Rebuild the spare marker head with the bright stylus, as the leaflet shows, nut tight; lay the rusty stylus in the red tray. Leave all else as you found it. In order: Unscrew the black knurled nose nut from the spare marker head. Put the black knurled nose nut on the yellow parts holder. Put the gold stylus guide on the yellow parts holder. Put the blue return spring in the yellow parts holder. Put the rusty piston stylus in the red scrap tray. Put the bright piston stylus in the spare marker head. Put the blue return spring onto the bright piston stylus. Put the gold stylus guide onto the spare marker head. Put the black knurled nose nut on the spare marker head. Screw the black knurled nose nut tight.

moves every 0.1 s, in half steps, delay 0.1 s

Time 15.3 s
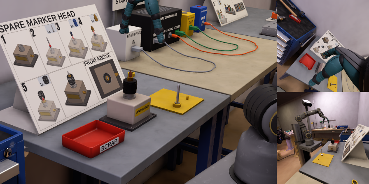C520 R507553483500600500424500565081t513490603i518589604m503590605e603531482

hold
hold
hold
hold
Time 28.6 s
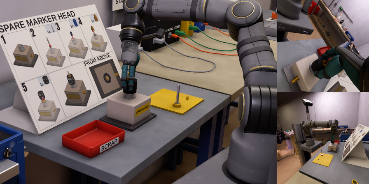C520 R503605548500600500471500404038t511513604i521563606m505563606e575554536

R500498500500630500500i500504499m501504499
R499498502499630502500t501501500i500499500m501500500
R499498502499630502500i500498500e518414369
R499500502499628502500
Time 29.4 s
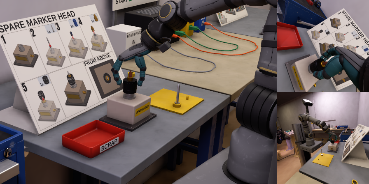C520 R503604549500600500403500524043t513511604i520567605m506567605e584529498

R499504502499592502500
R497500501500592500500
R499498502500596500500
R499498502502602501500
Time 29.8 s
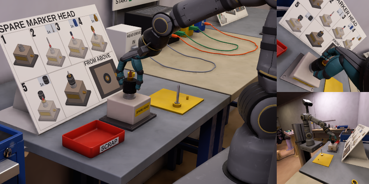C520 R503605549501600499432501573043t513511604i520567605m506567605e580527488

R500498504503612502500
R501498503502620501500
R501498503502624501500
R500498500500626500500
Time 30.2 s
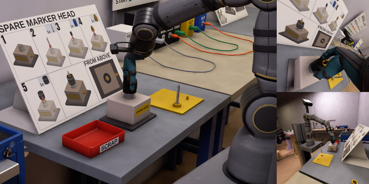C520 R503605549500600499491501600043t513511604i520567605m506567605e571527487

R500500500501626498500
R498500499499626497500
R499500497498626499500
R501500498500626500500
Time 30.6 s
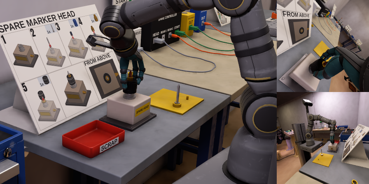C520 R503605549500600500562500578043t512511604i520567605m506567605e553532489

R501500498500626500500
R500500500500616500500
R500500500498578499500
R500500500498538499500
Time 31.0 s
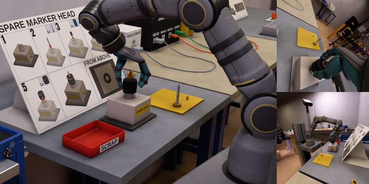C520 R503605549500600501599500514043t512511604i520567605m506567605e538541495

hold
hold
hold
R501500503499498502500t500503500i500497500m500497500
R501500503500496500500t500505500i500495500m500495500
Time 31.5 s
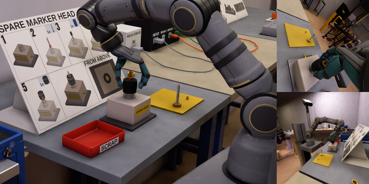C520 R503605549501600500600499497043t512511604i520567605m506567605e536544497

R502498501500490500500
R500498500500482500500t500504500i500496500m500495500
R500498500500466500500t500499500i500496500m500495500
R502500501500446500500i500496500m500495500
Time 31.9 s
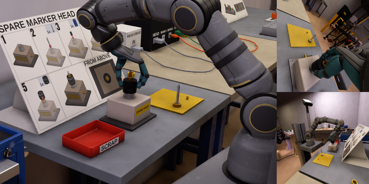C520 R503605549500600500600500502035t513514604i520562605m506562605e537543497

R502498501500418500500i500496500m500501500
R501498503499394502500t500505499i500499500m500499499
R499498502500380500500t500513498i500498499m500496498
R499498502502376501500t501518497i499495499m499492498
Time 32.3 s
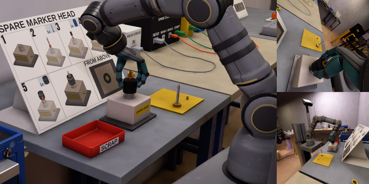C520 R504605549500600500590500544035t513513604i520560605m506561605e543537492

R499498502502376501500t501517497i499493499
R500498500500374500500t500517497i499493499m500492498
R502500501500374500500t499516497
R502500501500374500500
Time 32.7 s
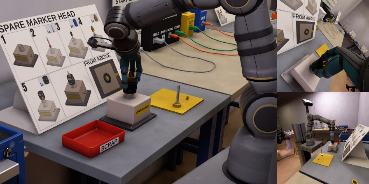C520 R503605549500600500534500594031t515516604i520560605m505560605e561529488

R502500501499374502500m500491497
R500500500499378502500
R501498503499388502500e555500511
R501498503502402501500
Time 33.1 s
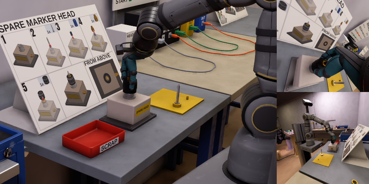C520 R503605549501600499459501591031t515517604i520560605m505561605e576527487

R501498503502410501500t498515496i499492498
R501498503501410503500
R501498503499406502500
R501496503499400502500e518516576
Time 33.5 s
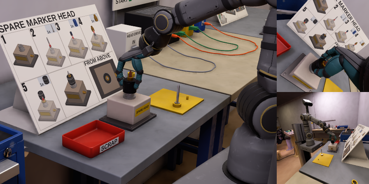C520 R503605548501600501415500553031t514517604i520560605m505561605e582528491

R499496502499392502500
R499496502499384502500
R501498503498378499500
R501500503498376499500
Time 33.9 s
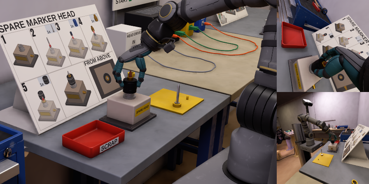C520 R503605548499600501400500491031t514516604i520559605m505560605e587532508

R501500503501376498500
R501498503500374500500e443580596
R501498503501374498500
R501498503501374498500t498517497i499494499m500492498
